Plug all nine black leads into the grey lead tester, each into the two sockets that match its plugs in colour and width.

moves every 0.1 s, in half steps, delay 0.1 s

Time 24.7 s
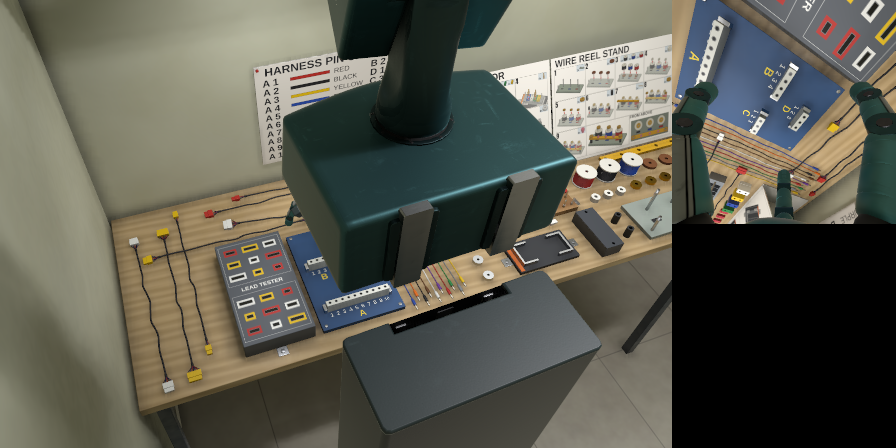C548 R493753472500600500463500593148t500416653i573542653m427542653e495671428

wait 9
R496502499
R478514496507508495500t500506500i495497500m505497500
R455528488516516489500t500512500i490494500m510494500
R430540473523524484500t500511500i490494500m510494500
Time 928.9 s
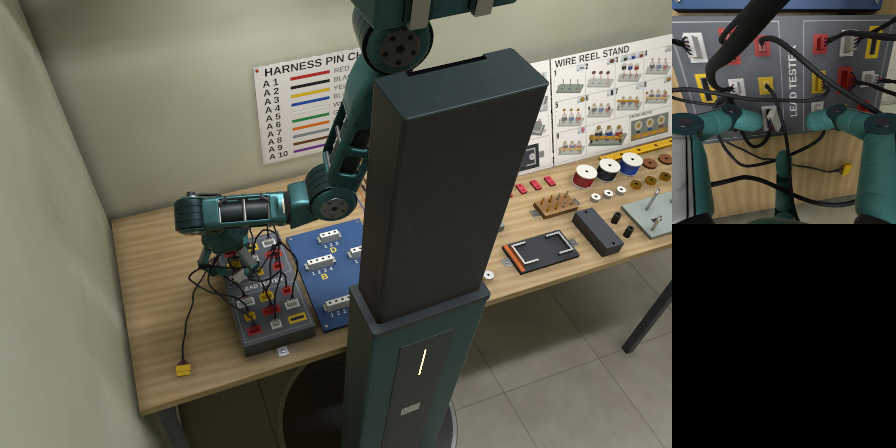C548 R445765450519598492478497403050t500467638i529517638m471517638e495701447

hold
Ri500500499
R500502500
R500508500505502497500
R500514498510506492500
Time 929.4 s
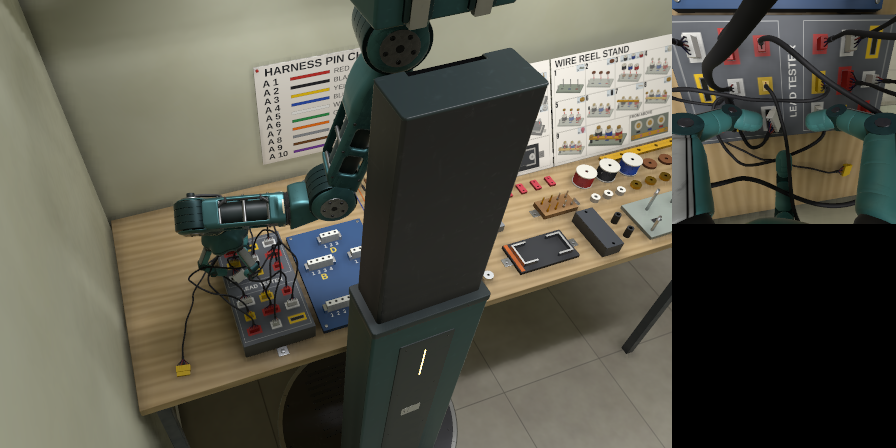C548 R445765449519598492478497403050t500467638i529517637m471517638e495701447

R500518498512510488500
R500520498512512488500i500500501
R500520498510512490500
R500518498510514490500
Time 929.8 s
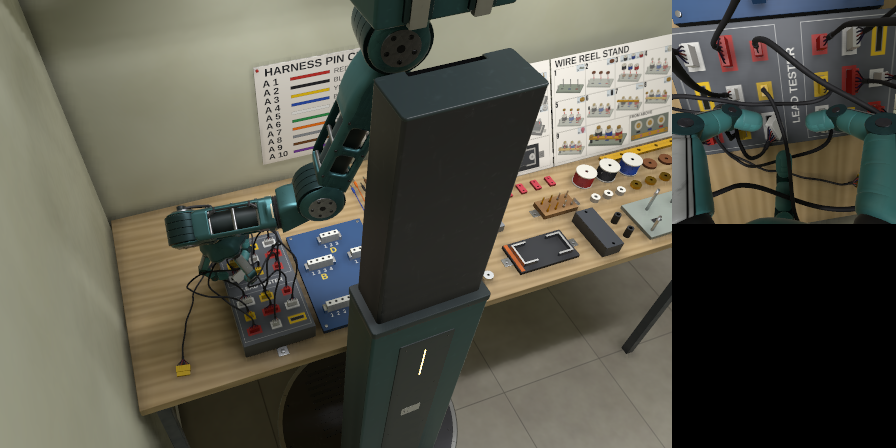C548 R445769449526597499472506404050t500467638i529517637m471517638e488699445

R500518498508512491500
R502514498505510493500
R502508500
hold
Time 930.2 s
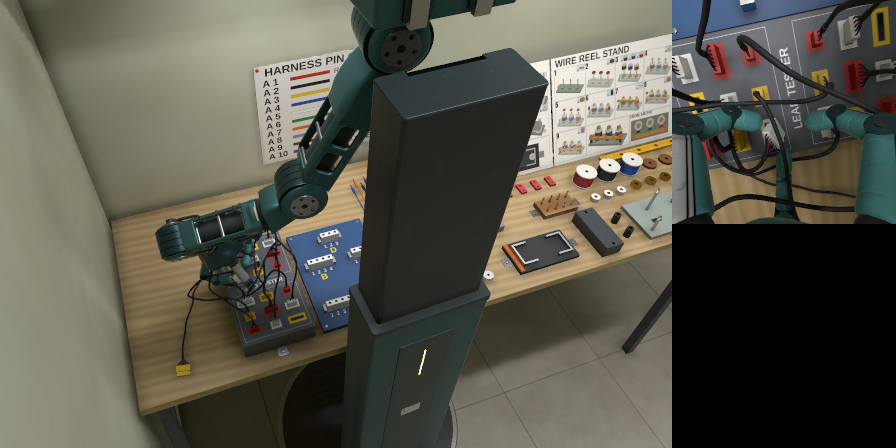C548 R446773449533595502464514408050t500467638i529516638m471517638e481695443

hold
R500500500
R500500500502500500500t500503499i498499499m502499499
R498502500t500508499i493496499m507496499
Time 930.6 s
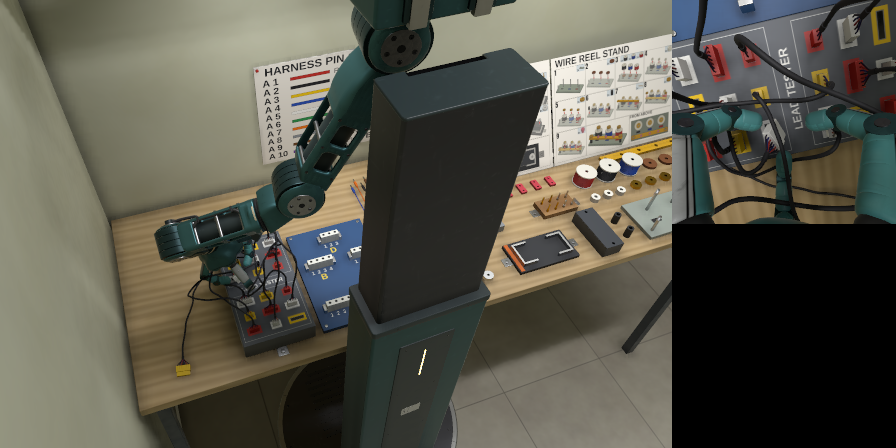C548 R446773449533594502463514408050t500467638i529516638m471517638e480695443

R498502500504500501500t500511499i490494499m510494499
R498500500i491495499m509495499
Rt500505499i489494499m508495499
Ri497498498m504497497
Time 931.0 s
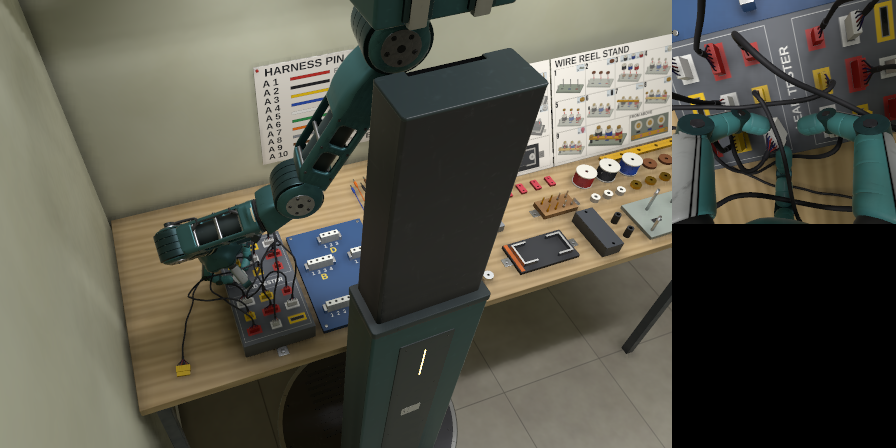C548 R445773449533594504463516408032t500475638i520511637m478513638e479695443

Rt500510494i493496494m511494492
Rt500515491i488493490m518490487
Rt500516490i488493490m520489486
Ri492496495
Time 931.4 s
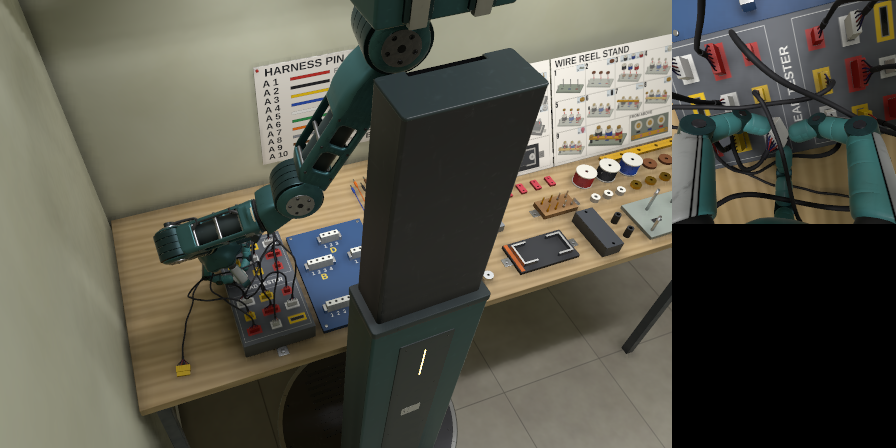C548 R445773449533594504463516408023t500477637i510506631m479512637e479695443

Rt500516491i497498500m521488486
hold
hold
Rt500517490i498499500m523487485
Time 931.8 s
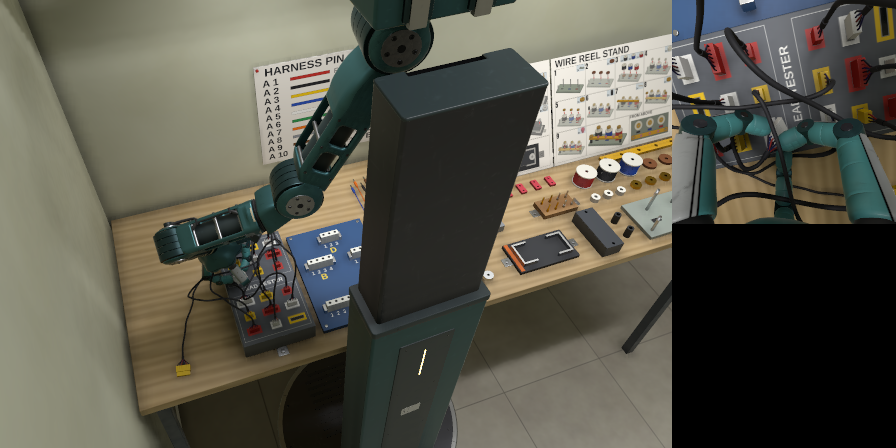C548 R445773449533594504463516408017t500478637i502501627m478513638e479695443

hold
hold
Rt500518489i499499499m524486483
hold
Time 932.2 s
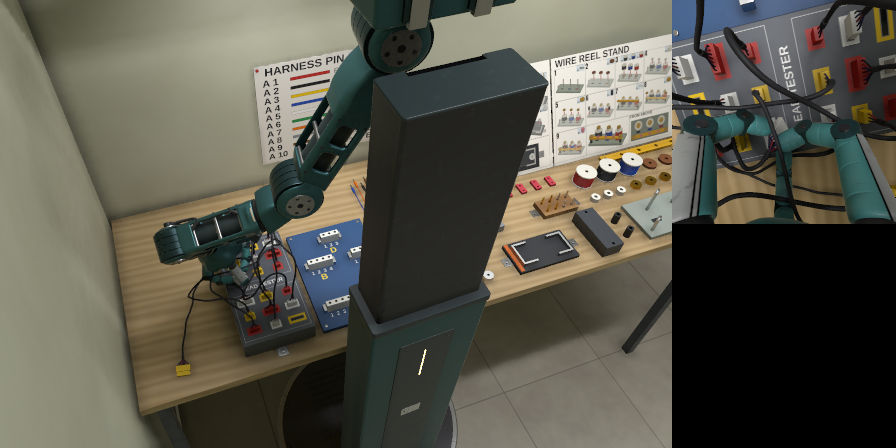C548 R445773449533594504463516408015t500479638i501500627m478513639e479695443

R502498500503502507500
R502496502505502517500
R501498504508502524500
R501500504509502530500i499499500m526485482
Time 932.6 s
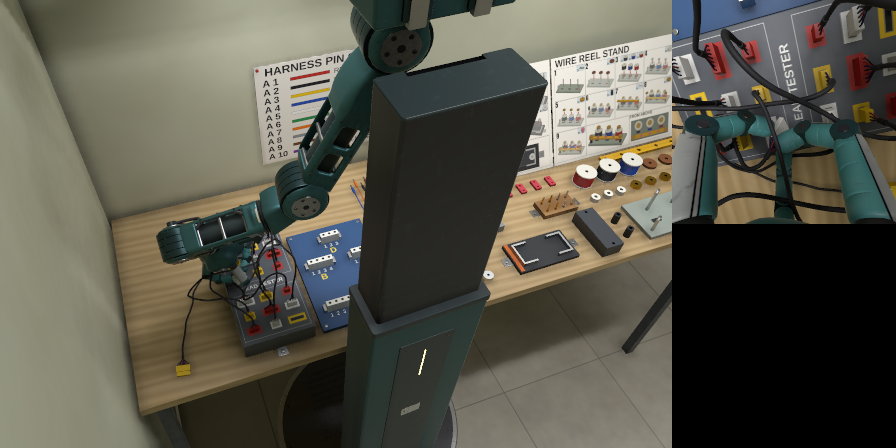C548 R445773449527596505462516409014t500480638i500500627m477513639e483697443

R501500506510502534500
R501500506510504534500
R499504506510504536500
R499506506510502536500t500511494i498499500m518489486
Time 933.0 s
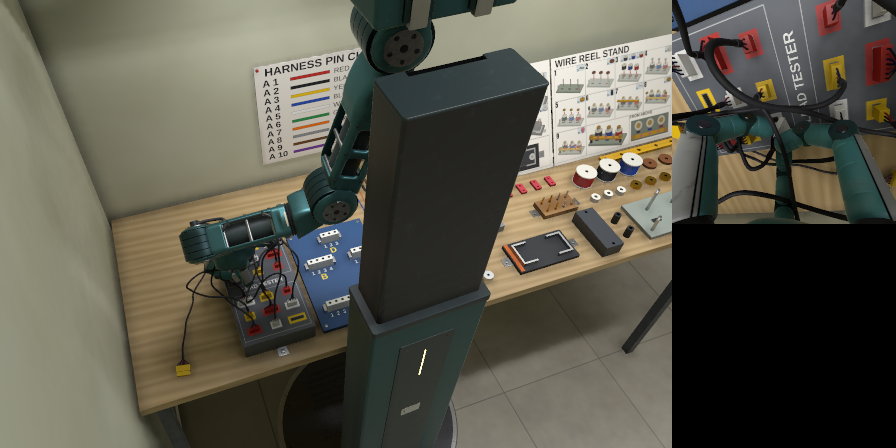C548 R445773451503599512456513411003t500487634i499500626m486508636e496701445

R499506506511502530500t500509496i499499503m516491489
R499504504508502524500t500508496i500500504m514492490
R500504502503502515500t500499502i509505509m501499500
Ri512507511
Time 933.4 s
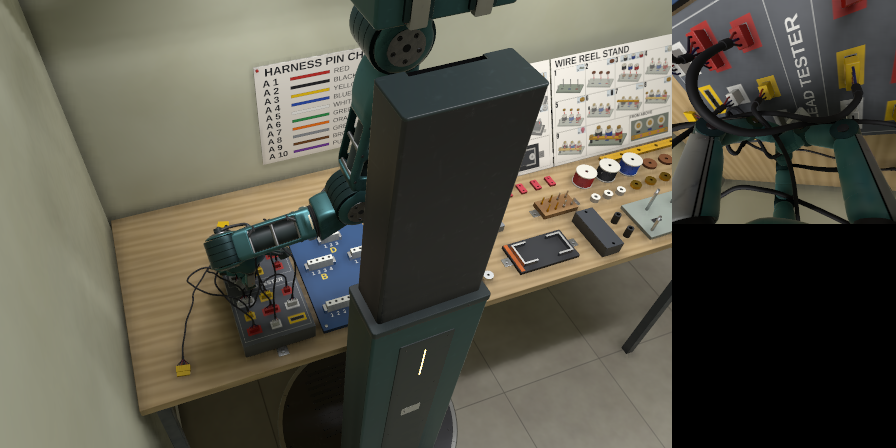C548 R444773452481596519452508413000t500489635i500500625m489507637e506703446

Rt500499502i514508512
R500500500i514508513
R500502500502500502500i514508513m503498497
R500506502503500507500i514508513m504498497
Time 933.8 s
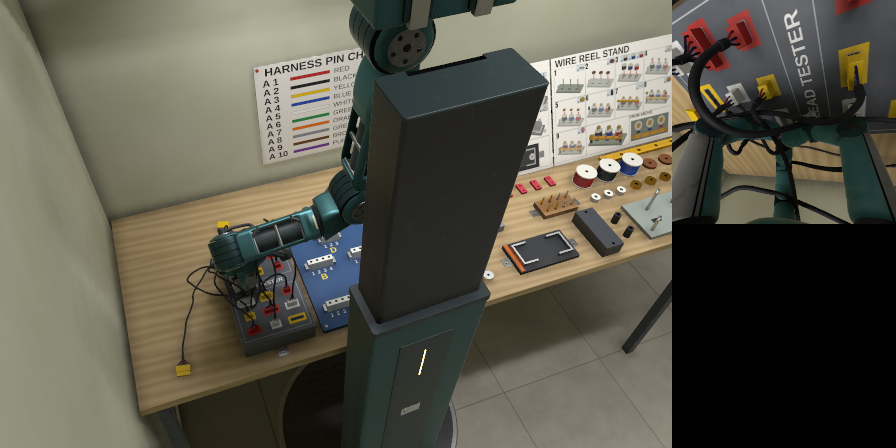C548 R443773452478596520451507413007t500488637i506504631m487508639e507703447

R500508500501500506500i515509512m505497496
Ri516509512m505497495
Ri517510513
R500510500t500500499i518510513m506497494
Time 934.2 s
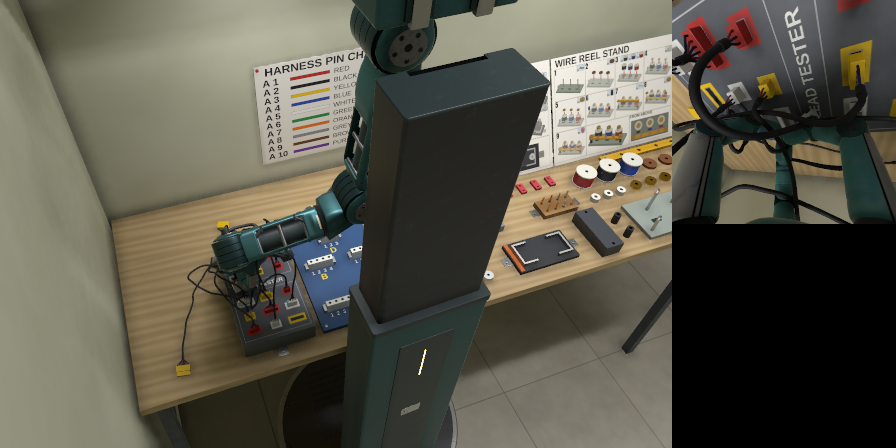C548 R443773452475595520451506413007t500488637i507504633m487508639e509703447

Ri519511513m506496493
Ri519511514m507496493
Ri520512514m507496492
R502504498498498498500i521512514
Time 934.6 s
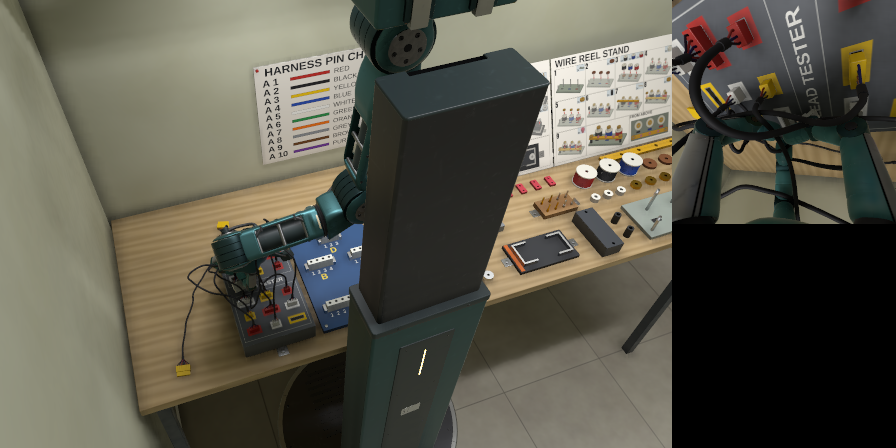C548 R443773453475595520451506413007t500488636i507504633m487508639e509703447

R502498498494494491500i522513515m508496492
R500496498492494490500i522513514m508496492
hold
Ri506503502m501500500
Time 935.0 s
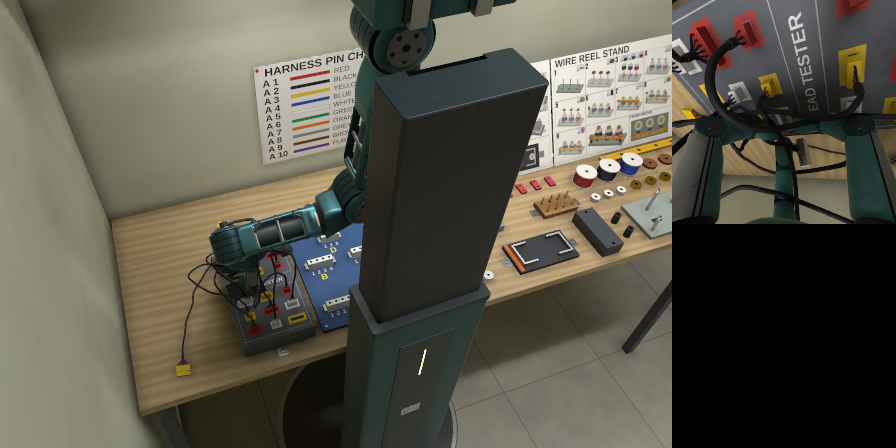C548 R444772452479597515454504411015t500488636i523513646m493504633e509703447

Rt500506496i501500499m503498499
Rt500512492i485492493m509495494
R502492498494494491500t500507494i487492492m506497496
R503482496482482478500t500493500i496498493m494504502
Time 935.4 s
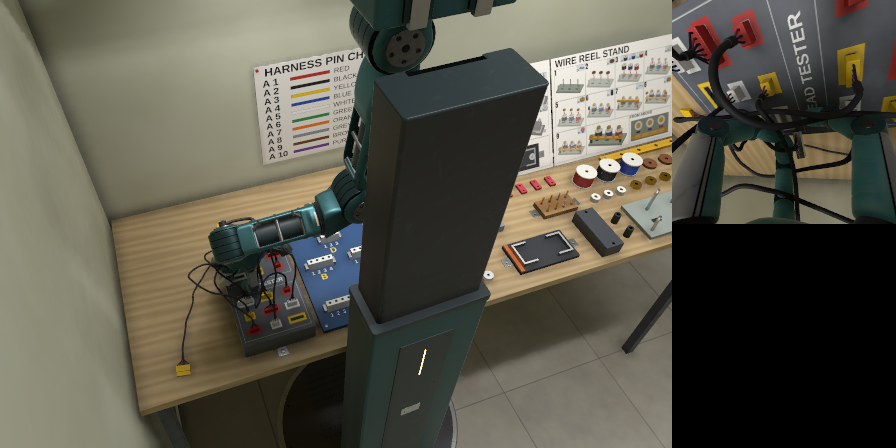C548 R443772452479597515454504411013t500491634i525514646m495503632e509703447

R501474494473476469500t500479504i509505496m481511505
R501472494472476464500t500480505i512507498m477513506
R501476496476478467500t500484503m479512504
R503480496481482472500m485509501
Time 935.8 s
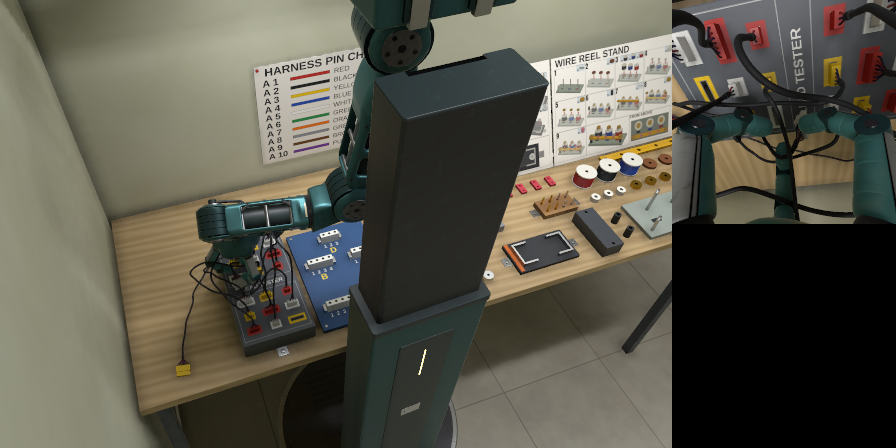C548 R445767450499600496468496405035t500474637i524514638m480512637e504703448

R501486496487488481500m495503500
Rm501499500
R500494502m504498500
hold
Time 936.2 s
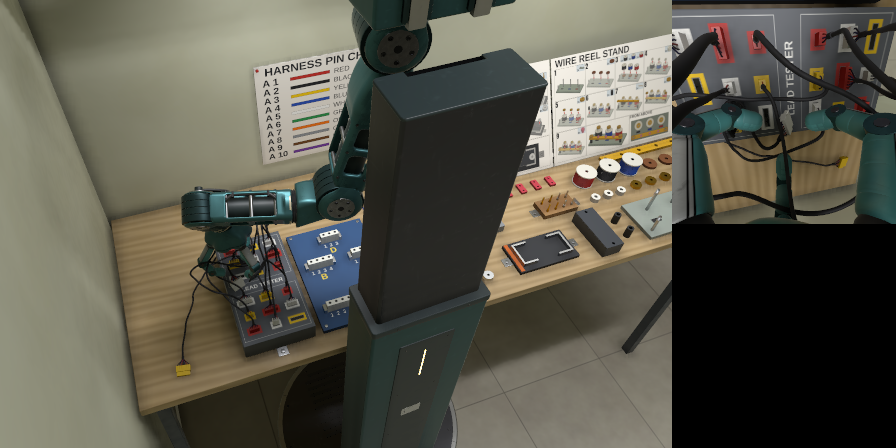C548 R445765449513598487476490403052t500467638i528516638m468518638e499702448

hold
hold
hold
hold
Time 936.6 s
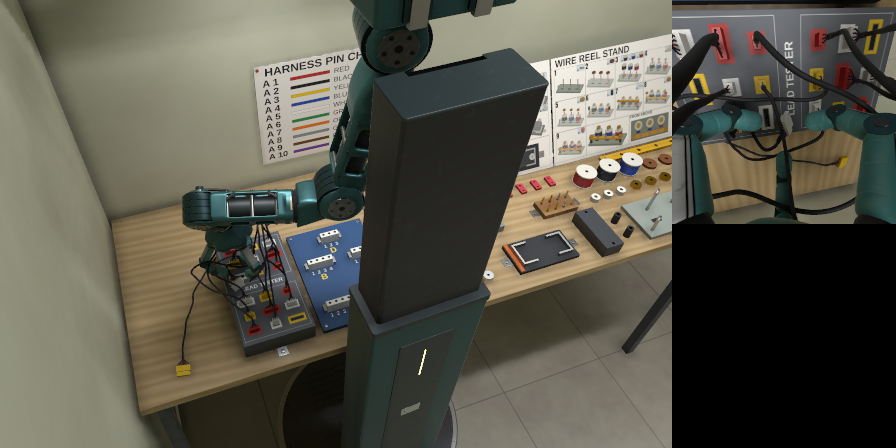C548 R445765449513598487476490403050t500467638i529516638m471517638e499702448

hold
hold
hold
hold
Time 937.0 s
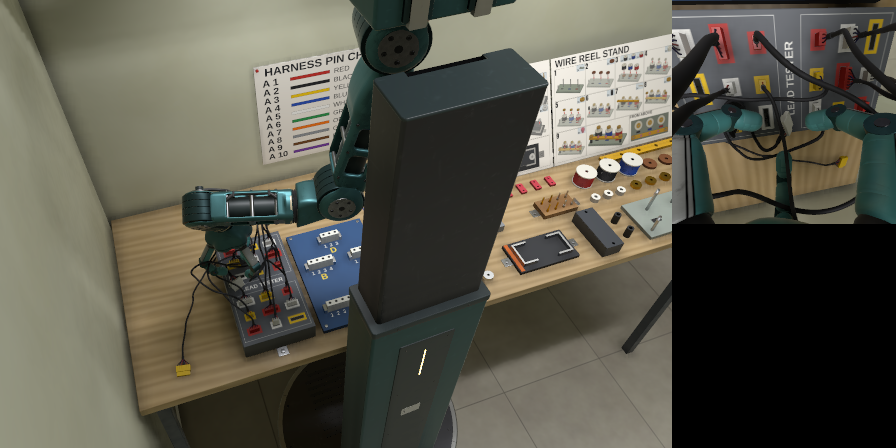C548 R445765449513598487476490403050t500467638i529516638m471517638e499702448

hold
hold
hold
hold
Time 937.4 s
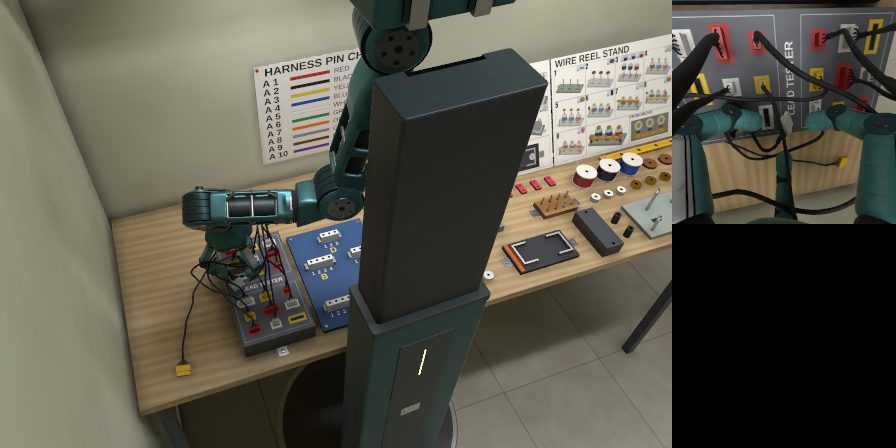C548 R445765449513598487476490403050t500467638i529516638m471517638e499702448

hold
hold
hold
hold
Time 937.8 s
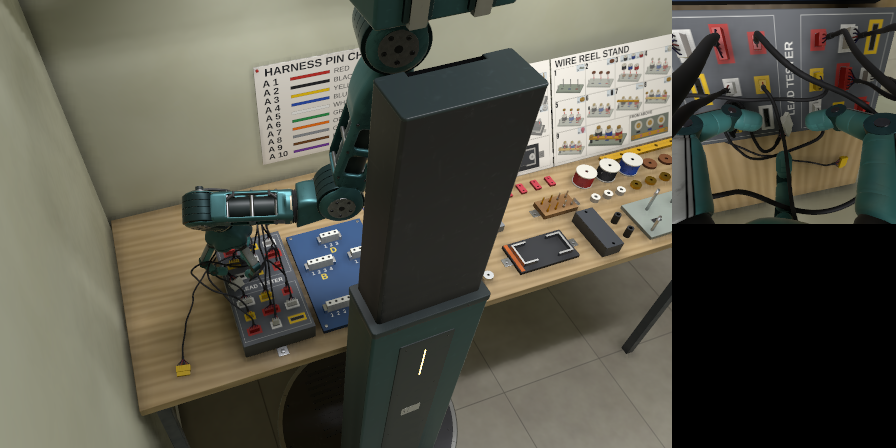C548 R445765449513598487476490403050t500467638i529516638m471517638e499702448

hold
hold
hold
hold
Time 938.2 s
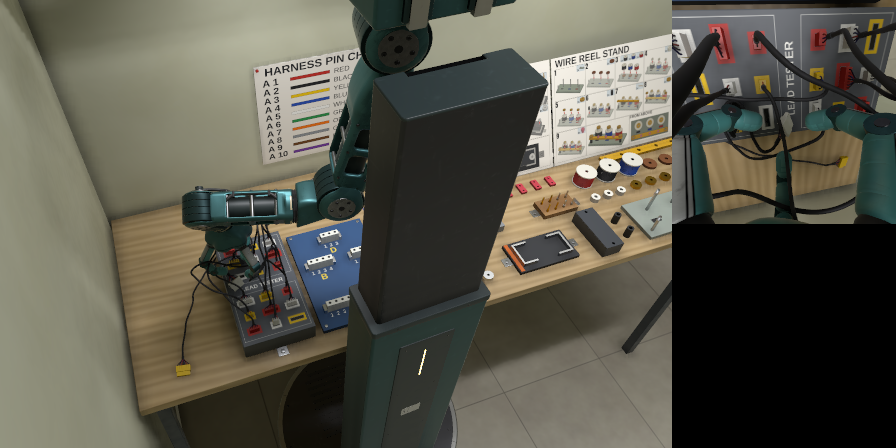C548 R445765449513598487476490403050t500467638i529516638m471517638e499702448

hold
hold
hold
hold
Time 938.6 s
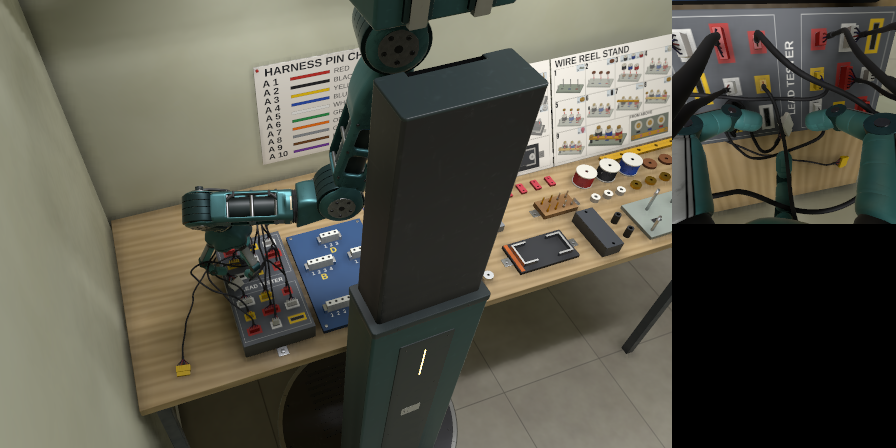C548 R445765449513598487476490403050t500467638i529516638m471517638e499702448

hold
hold
hold
hold
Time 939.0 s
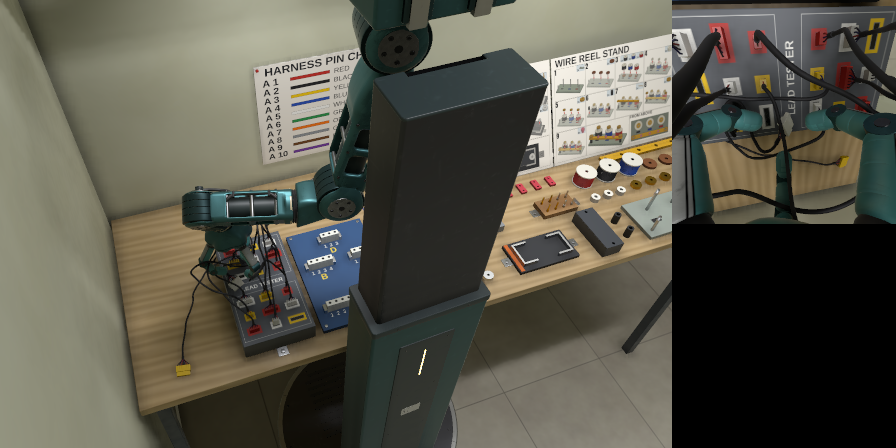C548 R445765449513598487476490403050t500467638i529516638m471517638e499702448

hold
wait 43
R499500496499500492500t500502499i498499499m503498499
R498504487501500486500t500502500i497498499
R497504483499498482500t500508497i490494495m511494495
